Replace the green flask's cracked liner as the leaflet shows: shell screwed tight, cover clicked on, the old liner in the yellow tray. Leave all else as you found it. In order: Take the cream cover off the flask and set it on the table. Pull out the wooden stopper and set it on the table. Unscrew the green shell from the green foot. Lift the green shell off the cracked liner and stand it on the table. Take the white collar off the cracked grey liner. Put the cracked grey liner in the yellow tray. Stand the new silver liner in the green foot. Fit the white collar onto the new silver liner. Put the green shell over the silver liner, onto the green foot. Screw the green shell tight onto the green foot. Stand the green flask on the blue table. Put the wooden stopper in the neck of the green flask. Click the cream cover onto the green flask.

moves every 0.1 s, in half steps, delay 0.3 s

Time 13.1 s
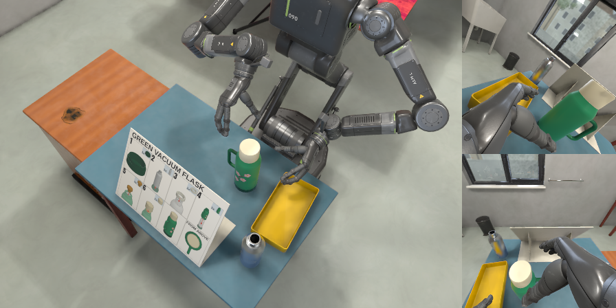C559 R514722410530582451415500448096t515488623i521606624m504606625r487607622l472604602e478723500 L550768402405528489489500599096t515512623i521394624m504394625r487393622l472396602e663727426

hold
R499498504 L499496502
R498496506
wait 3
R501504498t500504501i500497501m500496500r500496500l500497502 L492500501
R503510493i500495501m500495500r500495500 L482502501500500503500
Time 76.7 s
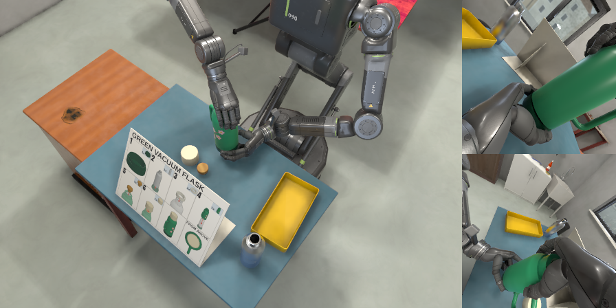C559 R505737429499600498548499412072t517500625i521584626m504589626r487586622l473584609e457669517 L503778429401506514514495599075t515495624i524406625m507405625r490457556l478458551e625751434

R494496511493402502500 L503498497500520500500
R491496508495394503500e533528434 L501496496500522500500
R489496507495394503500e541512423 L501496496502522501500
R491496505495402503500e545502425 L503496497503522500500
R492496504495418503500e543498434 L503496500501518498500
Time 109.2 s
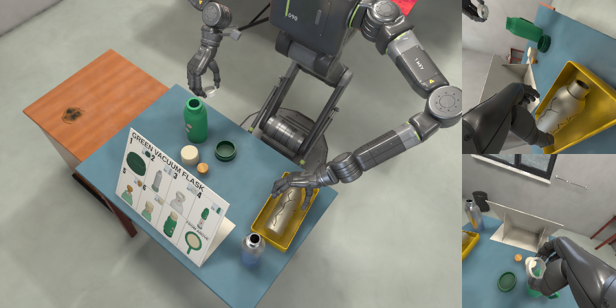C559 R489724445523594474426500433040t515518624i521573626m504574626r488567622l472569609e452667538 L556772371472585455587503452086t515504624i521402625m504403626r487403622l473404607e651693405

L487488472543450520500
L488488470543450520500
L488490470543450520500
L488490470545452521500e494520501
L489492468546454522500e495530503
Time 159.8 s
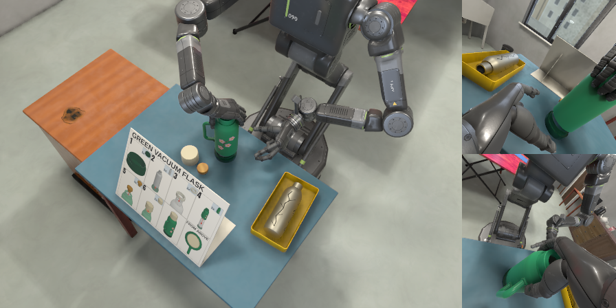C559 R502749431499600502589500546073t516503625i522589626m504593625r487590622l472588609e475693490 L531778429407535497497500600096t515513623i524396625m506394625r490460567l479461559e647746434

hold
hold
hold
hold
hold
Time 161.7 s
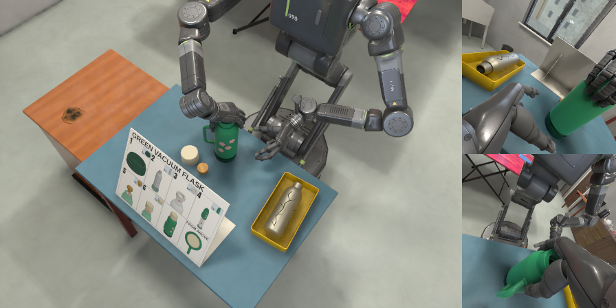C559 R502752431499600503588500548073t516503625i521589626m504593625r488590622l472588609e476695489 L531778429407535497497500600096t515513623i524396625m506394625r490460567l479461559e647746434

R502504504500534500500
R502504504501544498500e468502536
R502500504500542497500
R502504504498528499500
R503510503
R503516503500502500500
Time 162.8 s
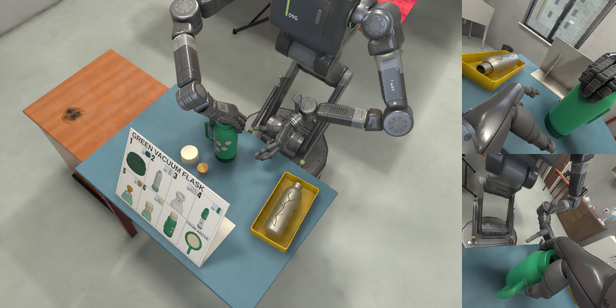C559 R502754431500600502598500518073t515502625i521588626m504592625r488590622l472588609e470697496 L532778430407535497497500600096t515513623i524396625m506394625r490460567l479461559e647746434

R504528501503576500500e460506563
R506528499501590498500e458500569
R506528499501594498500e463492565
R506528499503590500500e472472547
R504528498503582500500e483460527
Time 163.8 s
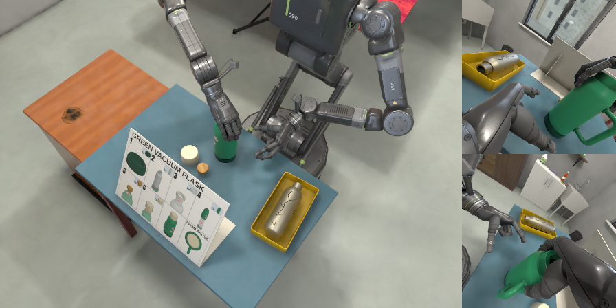C559 R505754430502600500555499416073t516502625i521588626m504592625r487589622l472588609e457687515 L532777430406535497497500600096t515513623i524396625m506394625r490460567l479461559e647746434

R500528497503564500500
R498528496503576500500
R497528495500592500500
R495528493500604500500e532548444
R492528494503608500500e544538430
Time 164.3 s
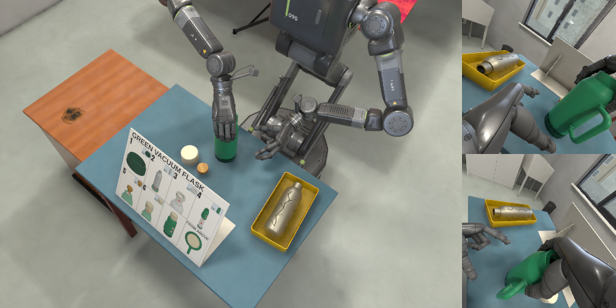C559 R506754428503600499504499400073t515502625i521588626m504592625r487590622l472588609e457682513 L532777430407535497497500600096t515513623i524396625m506394625r490460567l479461559e647746434

R491528495503608500500e553538425
R490528497502606501500e559542427
R488528498502608501500e564544431
R487528500503606500500e566544437
R487528503504604501500e565530442
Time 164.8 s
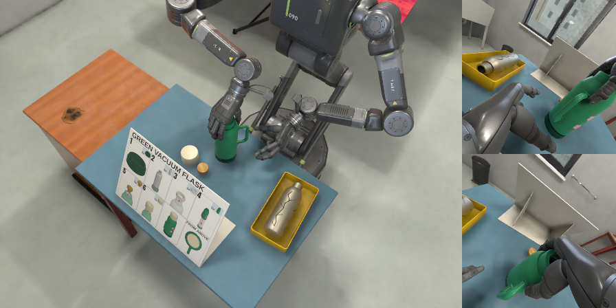C559 R505754426502600496425499434073t515502625i521588626m504593625r487590621l472588609e465690500 L532777430407535497497500600096t515513623i524396625m506394625r490460567l479461559e647746434

R489528504506600499500e562502445
R491528505503590500500e555480451
R492526507503574500500e544484464
R495526506503554500500e533502478
R496526505501534498500e520522488
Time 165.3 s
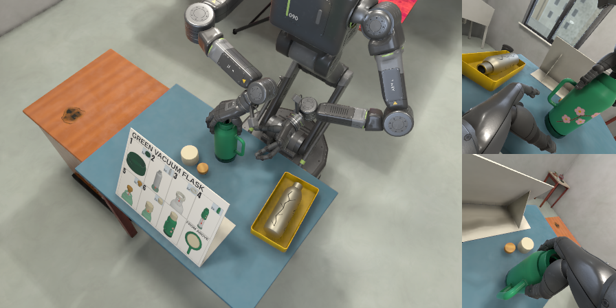C559 R502754425499600497402499518073t515502625i521588626m504593625r487590621l472588609e481694485 L532778430406535497497500600096t515513623i524396625m506394625r490460567l479461559e647746434

R496520505501518498500e508524496
R499514504
R499506504
R500502503
R499500502
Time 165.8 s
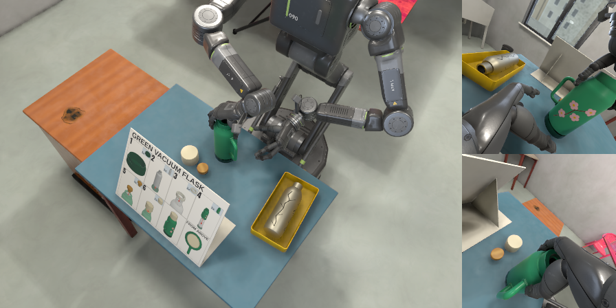C559 R501754426498600497414500551073t515502625i521588626m504593625r487590621l472588609e487692481 L532778430407535497497500600096t515513623i524396625m506394625r490460567l479461559e647746434

hold
hold
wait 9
R500496503502490501500e500484500
R502490501502478501500e496466502
R502480501500460500500e482458509
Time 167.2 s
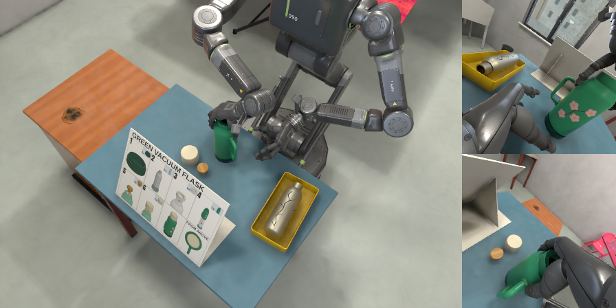C559 R501754426498600498414499551073t515502625i521588626m504593625r487590622l472588609e487692481 L532778429407535497497500600096t515513623i524396625m506394625r490460567l479461559e647746434

R504468501500440500500e472456519
R507458501500418500500e459450531
R510452500500402500500t501546492m500486499e453442542
R510454503500390500500e438458558
R511452506500388500500e432466571
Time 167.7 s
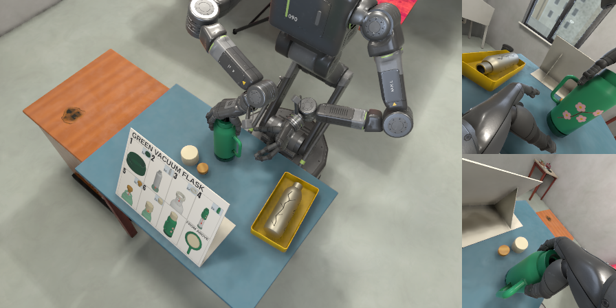C559 R502751426499600498402499520073t516503625i521589626m504593625r487590622l472588609e484685482 L531778429407536497497500600096t515513623i524396625m506394625r490460567l479461559e647746434

R509458508500386500500e433470580
R507458508500386500500e438468586
R507472511500386500500e443480587
R506480512500388500500e449492585 Le497500497
R501486511498398499500e463498568
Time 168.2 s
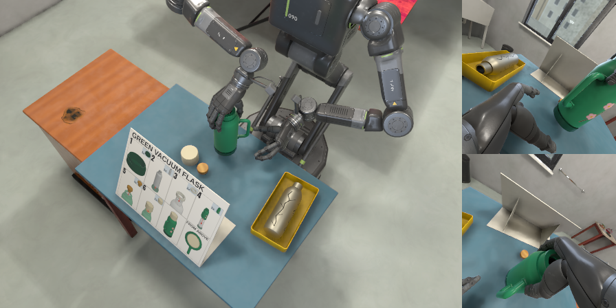C559 R505740426501600498428499431073t516503625i521589626m504593625r487590622l472588609e469674497 L531777429407535497497500600096t515513623i524396625m506394625r490460567l479461559e647746434

R501488508498410499500e475498550
R498496509501418498500e484502533
R498494506501424498500t500546492e491510518 L497498500499502502500
R496496505498426499500 L497500500500502503500
R496496505498428499500e497532497 L497500497502504504500
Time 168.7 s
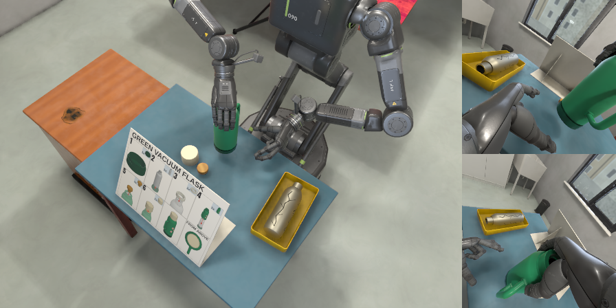C559 R506738429502600499509499400073t516503625i521589626m504593625r487590622l472588609e458672515 L531778429407536497497500600096t515513623i524396625m506394625r490460567l479461559e647746433

R495494506498424499500 L494498495501506508500
R495494506500420500500 L489498491501508511500
R497496507500414500500e514544463 L485500490502512514500
R495496506500402500500e528534443 L478500485501516521500
R492496504499392502500e542524426 L475502483503520525500
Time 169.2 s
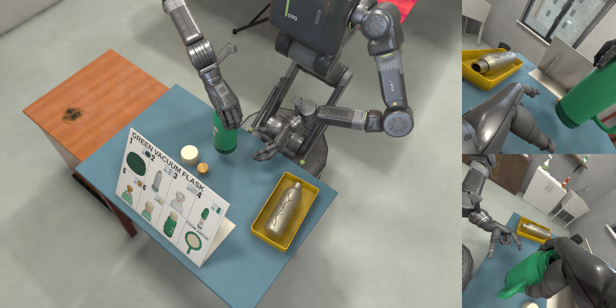C559 R504738430503600501568499427073t515503625i521589626m504593625r487590622l472588609e456678517 L530778429405531501501499600096t515513623i524396625m506394625r490460567l479461559e647745433

R493496502498388499500e556516411 L474502484503522525500
R493494502500392500500 L476502486502520522500
R493494502500408500500 L482500488502516520500
R494494501500426503500 L486500492502512514500
R496496502500450503500e541490456 L491500498501508508500
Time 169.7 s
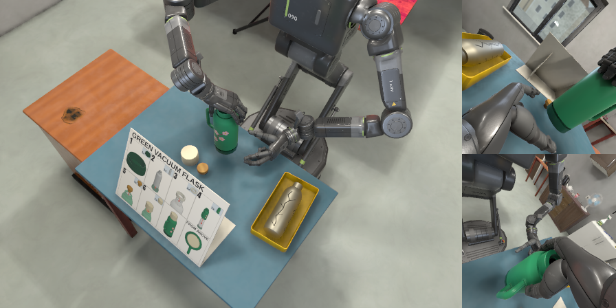C559 R502738431502600503600498505073t514503625i521589626m504593625r487590622l472588609e464687502 L524778425402513516516499599096t515513623i524396625m506394625r490460567l479461559e645745432

R497494503500470503500 L493498499501504506500
hold
R497494503499496502500 L499498502
hold
R500496503
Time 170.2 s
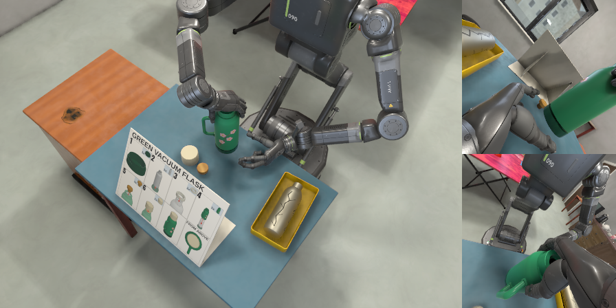C559 R502738431500600503585498552073t515503625i521589626m504593625r487590622l472588609e476687488 L521778423403503524524500597096t515513623i524396625m506394625r490460567l479461559e642745430

hold
hold
hold
L497496503
hold
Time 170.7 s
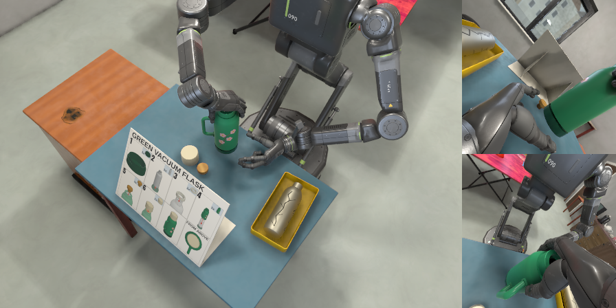C559 R501738430499600503585499553073t514503625i521589626m504593625r487590622l472588609e476686488 L521778423403503524524500597096t515513623i524396625m506394625r490460567l479461559e642745430

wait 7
L496498505
L487498507
L473496511
L463494514503500500500
L458494517
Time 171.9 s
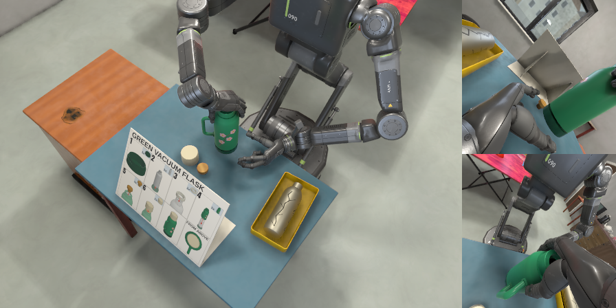C559 R501738431499600503585499553073t514503625i521589626m504593625r487590622l472588609e476686488 L520778423403503524524500597096t515513623i524396625m506394625r490460567l479461559e641746430

L458496517
L460496514
Rt503546492m501486499 L462496513
L466498511
L472498509
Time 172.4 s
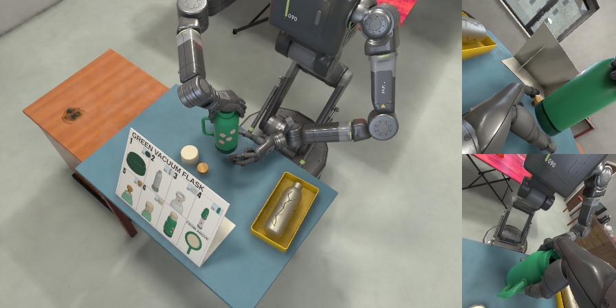C559 R501738431499600503585499553073t514503625i521589626m504593625r487590622l472588609e476686488 L512777426403503524524499597096t515513623i524396625m506394625r490460567l479461559e634749432

L481498508
L489498504
L496498505
hold
hold
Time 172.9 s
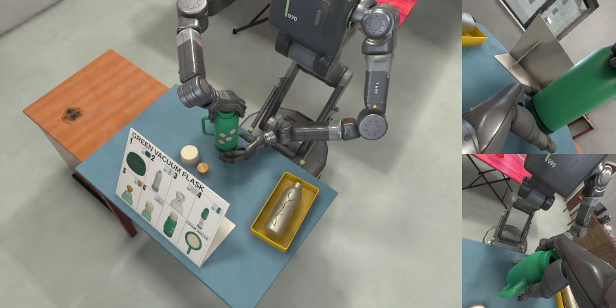C559 R501738431500600503585499553073t515503625i521589626m504593625r487590622l472588609e476686488 L503777428403503524524499597096t515513623i524396625m506394625r490460567l479461559e628752434

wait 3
L502500501t500492502i500503501m500502500
Lt500486502i500508501m500508500
Lt500484501i500511500m500512500
L499496502t500488500i500505500m500512500
Lt500503500i500493498m500512500
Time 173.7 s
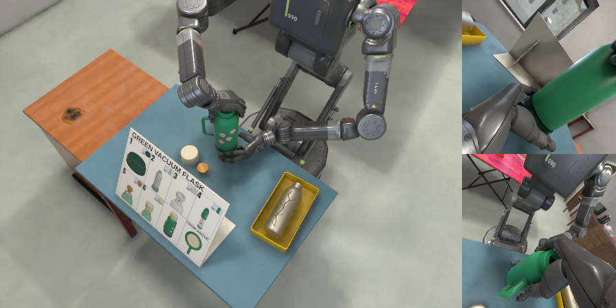C559 R501738431500600503585499553073t515503625i521589626m504593625r487590622l472588609e476686488 L503777428403503524524499597096t515509624i524398625m506395625r490460567l479461559e627752435

Lt501492501i499500500m500503500
Lt502472499i499512501m500510499r500500497l500500498
Lt503453494i499523502m500516498
Lt504452491i499521501m500523497r500500497l501500497
Lm500524497r500500497
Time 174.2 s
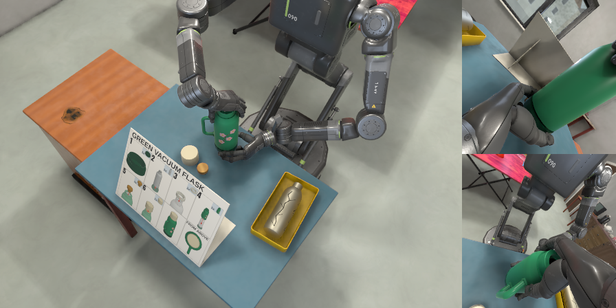C559 R501738431500600503585499553073t515503625i521589626m504593625r487590622l472588609e476686488 L503777428403503524524499597081t514500625i523402626m506407626r490460567l479461559e627752435

Li499521500m500525496r500500497l501500498
Lr500500497l500500498
R500496503500506500500 Lr500500497l500500498
R502496504500512500500
R502496504500520500500 L500498503500498500500r500499497l500499498
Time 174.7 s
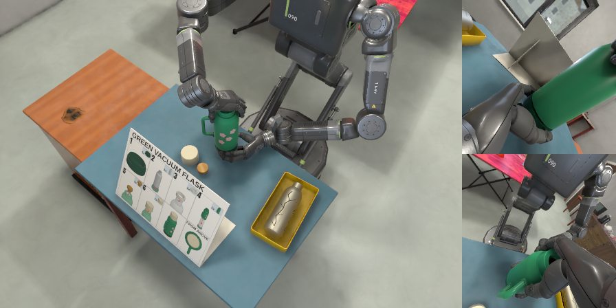C559 R501738430499600503585499553073t515503625i521589626m504593625r487590622l472588609e476686488 L503777428403503524524499597075t514496625i523405626m506406625r490461562l479460555e627752435

R505496504498530499500 L500496503500496500500
R505496504500544500500 L502496504500494500500
R506494505500554500500e462498544 L502496504500492500500r500499499l500499498e496502505
R506496505500566500500e455496556 L500498503500492500500
R507496503499578502500e451494564 L500498503500490500500
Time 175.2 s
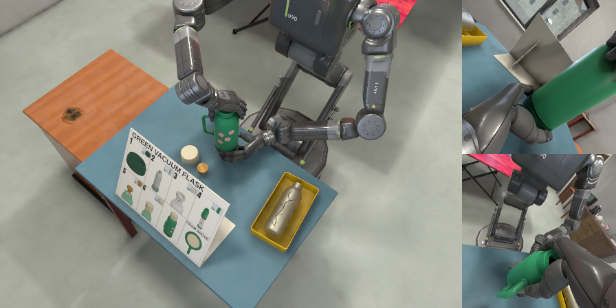C559 R502738431500600503593499537073t515503625i521589626m504593625r487590622l472588609e473687491 L503777428403503523523499597075t514496625i524405626m506406625r490460558l479460553e627752435

R509496502499590502500e450490575 L500498503500488500500r500499499
R508494499499598502500e455480575 L502496504500488500500
R508496499499600502500 L503496503500488500500
R508496496499600502500e477442551 L503498503500488500500r499498499
R508496496499588502500e491428531 L502498501500488500500
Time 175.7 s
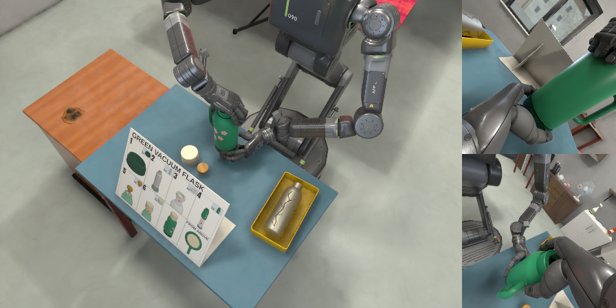C559 R504738431501600503596500474073t515503625i521589626m504593625r487590622l472588609e462686505 L503777428401503515515499599075t514496625i524405626m506406625r490459557l478459551e626754437

R507496495499578502500e499426517 L502496501500490500500
R505496494499570502500e510428503 L502498501500490500500
R504496495500568503500e515444491 L502498501500490500500
R504498495502566501500e508482491 L503498503500492500500
R504496495502566501500e501522486 L502496501500492500500
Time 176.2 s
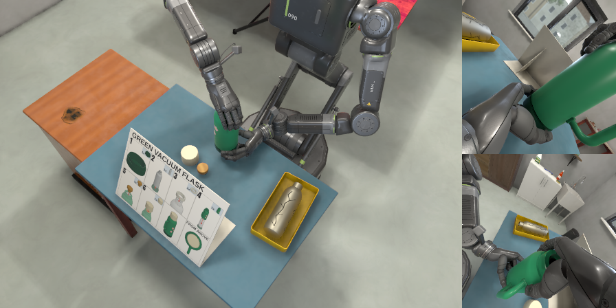C559 R506738430503600501550500414073t515503625i521589626m504593625r487590622l472588609e457674517 L503777429400503506506499600075t514496625i523405626m506406625r490457556l478459551e625756441

R501496493502576501500e504532475 L500498503500490500500
R499496492500588503500 L500496503500488500500e490508515
R499496492500598503500 L503496503498488499500
R500492490500604503500 L502494501499488502500
R496498492502608501500 L502500504500488500500
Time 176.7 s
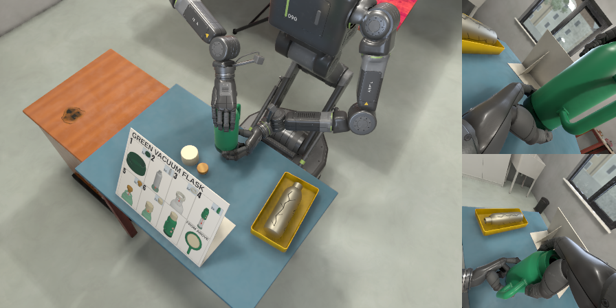C559 R506738428502600500492501400073t515503625i521589626m504593625r487590622l472588609e458671514 L503778429400504497497498600075t515496625i523405626m506406625r490457556l478459551e623758444

R493498492502606501500e560504420 L502498504500486500500
R491496495500606503500e564500423 L502496504500486500500
R491496498502606504500e568496429 L501496506500488500500t505455491i499521501
R492498501502600504500e562508439 L502498504500488500500
R492496501502590501500e552514452 L500496503500488500500
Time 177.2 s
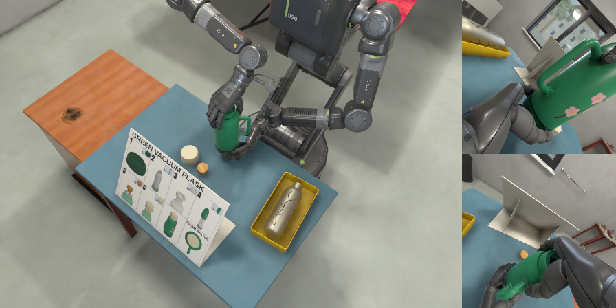C559 R504738425502600499417501444073t515503625i521589626m504593626r487590622l472588609e469672497 L503777428401504486486499599075t515496625i523405626m506406625r490457556l478459551e621760448

R492498504502580501500e548504459 L500498503498490499500
R492496504500568503500e542498467 L500496503498492499500
R496494505500554503500 L500496503499492502500e491502511
R497496503500544503500e518528484
R497494503502532501500 L500494503500496500500
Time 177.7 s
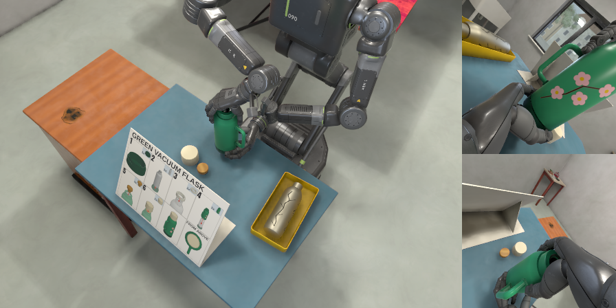C559 R502739425500600499402500521073t515503625i521589626m504593626r487590622l472588609e483673484 L503778428403504477477499597075t515496625i524405626m506406625r490457556l478459551e617762453

R498502506502522501500e505532494
R497496503500512500500 L500496503500498500500
hold
hold
L502496501
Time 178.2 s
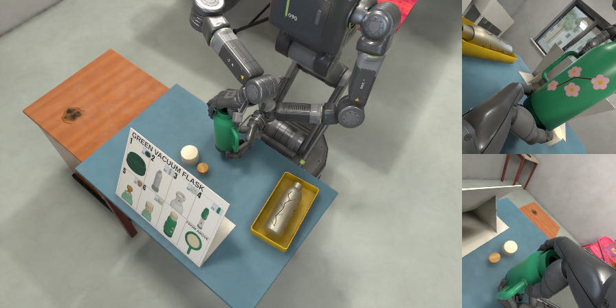C559 R501738425499600500413499550073t515503625i521589626m504593626r487590622l472588609e488678480 L503777428404504474474499596075t516496625i523405626m506406625r490457556l478459551e616762455

hold
Lt502465495i499517501m499519498
Lt501488500i500506501m500507500
L502498501t500501500i500499500m500499500
Li500498500
L500496503t500501500i500498500m500498500
Li500498500m500498500
Lt501505500i500496500m500494500r500501501l500501501
L507498503t501513499i500494499m500490500r500501502
R502494501502498501500 L513498506t500512498i500494499r500502506l500501504
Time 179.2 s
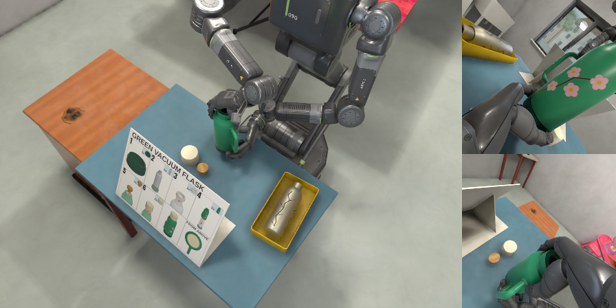C559 R501739425499600500414500551073t515503625i521589626m504593626r487590622l472588609e488679480 L503777428404504473473499596081t515499624i523402626m506404625r490457556l478459551e616761455

R503494503502490501500 L521498506r500501504l501501504
R504492501500480500500e493484505 L522498508500502500500r500501507l501501506
R504494501498460499500e492452509 L523498506500504500500t500501500r500501505
R506494499498440499500e485440519 L519498505500506500500l500500504
R507490501500418500500 L512494502499510502500
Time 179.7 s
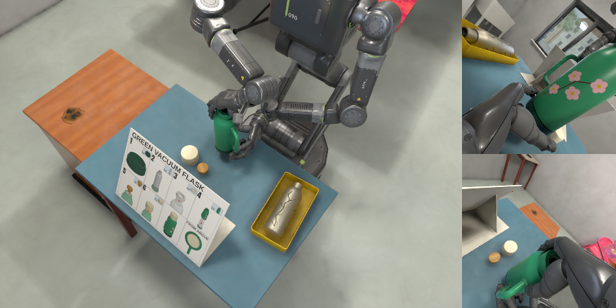C559 R502739425499600500412499547073t515503625i521589626m504593626r487590622l472588609e488679480 L506777429404504473473499596096t515512623i523395624m506394625r490459561l478460555e618762455

R509498505501402498500 L506502499500512500500r500500501
R509494505500392497500 L500498497500512500500
R511494506498388499500 L500496497500512500500
R511492509498386499500 L501496498499512502500
R511494512501384498500e434492583 L503498497499512502500
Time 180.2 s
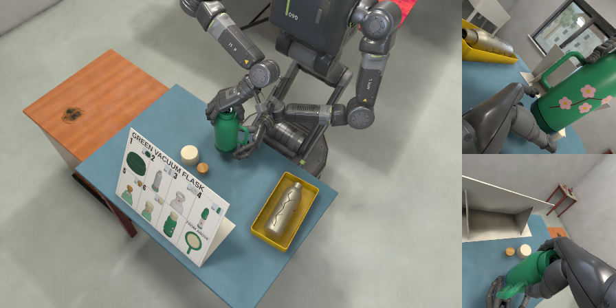C559 R503739425500600500401500483073t515503625i521589626m504593626r487590622l472588609e482669486 L509777430402504481481499598096t515513623i523395624m506393625r490460566l478461560e624760452

R508492512500386497500e439498585 L501498498500512500500
R506494512498390499500e449502579 L501498498500512500500
R502492510498402499500e463498565 L501496498500510500500
R501494508500412497500e476502545 L503498497500510500500
R499492507500420497500 L501498498500508500500
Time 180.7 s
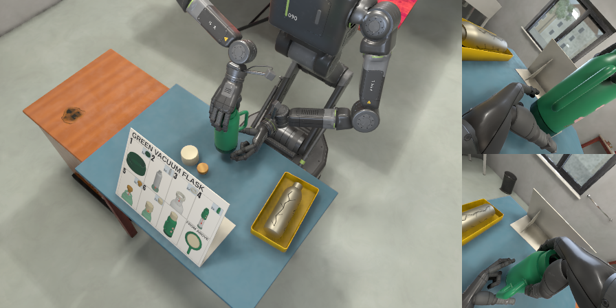C559 R506739427501600501461501408073t515503625i521589626m504593626r487590622l472588609e465667504 L509777429400504491491499600096t515513623i523395624m506393625r490460566l478461560e627759447

R499492507498428499500 L501498498500508500500
R498494506498432499500 L501500498500508500500
R498494506500432500500e491534505 L503498497500508500500
R497494507500428500500 L501498498500508500500
R497494507498422499500e500554484 L501496498500508500500
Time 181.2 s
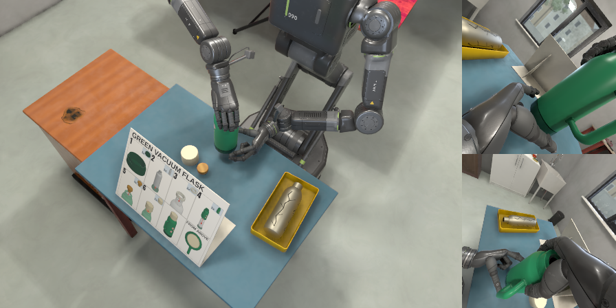C559 R506739429502600501533501405073t515503625i521589626m504593626r487590622l472588609e458668516 L509777429400504499499499600096t515513623i523395624m506393625r490460566l478461560e629757444

R497494507498416499500e508550471 L501496498499508502500
R495494506498404499500e520546452 L503498497499510502500
R493494505500394500500e536538434 L501498498500512500500
R492496504500388500500e551528415 L497498497500512500500
R493496502500390500500e562512411 L490498500500512500500
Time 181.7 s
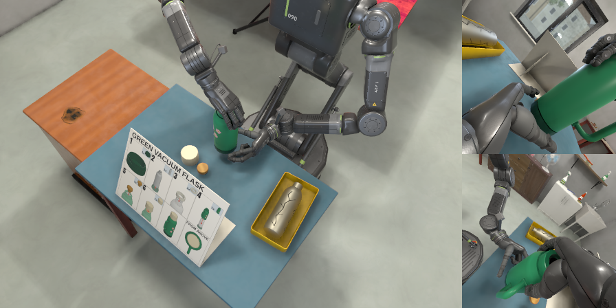C559 R504739431501600503584500446073t515503625i521589626m504593626r487590622l472588609e457680514 L509777428400503506506499600096t515513623i523395624m506393625r490460566l478461560e630755441

R492494501500404500500 L482498501500510500500
R494494501500422500500 L479498504500508500500
R496494502500444500500 L477498507499506502500
R497496503499464502500e529492467 L481498505
R496496502500484503500 L488496506500502500500
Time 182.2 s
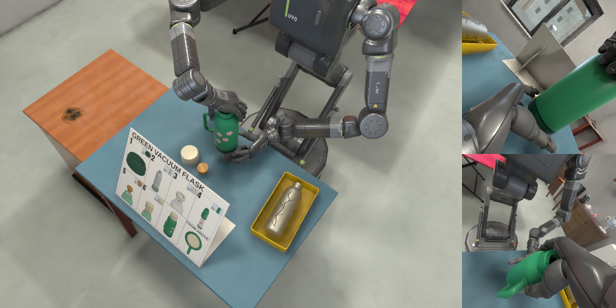C559 R502738431501600503595498532073t515503625i521589626m504593626r487590622l472588609e470686495 L506777428401503516516498599096t515513623i523395624m506393625r490460566l478461560e630753437

R499494502t501546491m500486498
L502498501
hold
hold
hold
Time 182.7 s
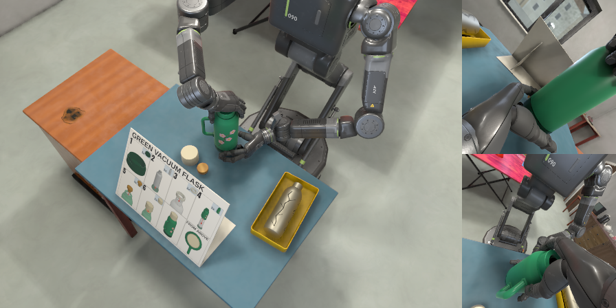C559 R501738431500600504585498552073t515503625i521589626m504593625r487590622l472588609e477686488 L503777429402503518518499598096t515513623i523395624m506393625r490460566l478461560e626753437

L500500503t500498501i500502501m500502500
Lt500492502i500508501m500508500
Lt500489501i500511501m500512500
R500496503498498499500 L502496501t499488501i500512500m500512500
Lt499489500i500510500m500512500
Lt500498500i500499500m500502500
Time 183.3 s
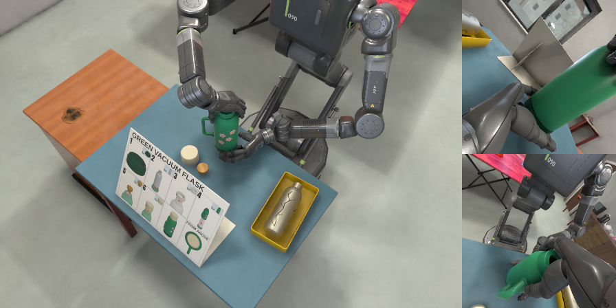C559 R501738431499600504585499552073t515503625i521589626m504593625r487590622l472588609e477686488 L503778429402503518518499598096t516510624i523398625m506396625r490460566l478461560e626753437

Lt501484501i500506501m500506500r500500498l501500499
Lt502466499i499515501m500514499r500500497l501500497
Lt503453494i499523500m500522497r500500497
Lt503455494i499523500r500500497l501500497
Lt504455493i499525499m500524496r500500497
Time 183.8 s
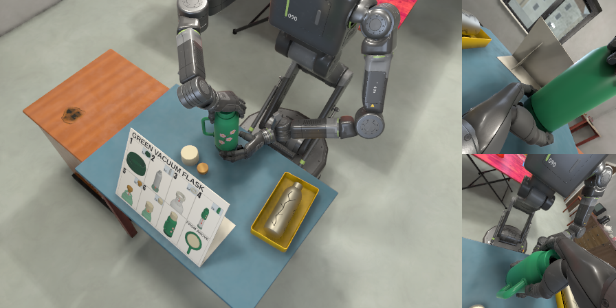C559 R501738431500600503585498553073t515503625i521589626m504593625r487590622l472588609e477686488 L503777428402503518518499598078t515499625i523407626m506407625r490460565l479461559e627753437

R502494501500502500500 Lr500500497l500500498
R503494503500506500500 Lr500500497l500500498
R503494503499514502500
R502496504499524502500 Lr500499497l500499498
R503496505500536500500
